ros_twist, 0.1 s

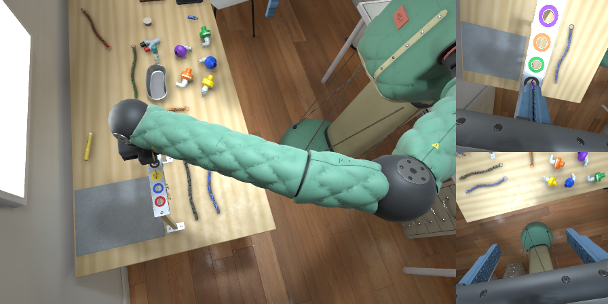R 639 -66 593, 0 0 -100, 0 -100 0, 110. L 999 250 386, -1 0 -100, -100 -1 1, 2. Camera 907 529 1069, -15 -35 -92, -97 22 8

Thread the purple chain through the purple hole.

right_twist: {linear: {x: 0.000, y: 0.000, z: 0.000}, angular: {x: 0.00, y: 0.00, z: 0.00}}
right_gripper: {position: 0.110}
left_twist: {linear: {x: 0.003, y: 0.002, z: 0.136}, angular: {x: 0.00, y: 0.00, z: 0.00}}
left_gripper: {position: 0.000}
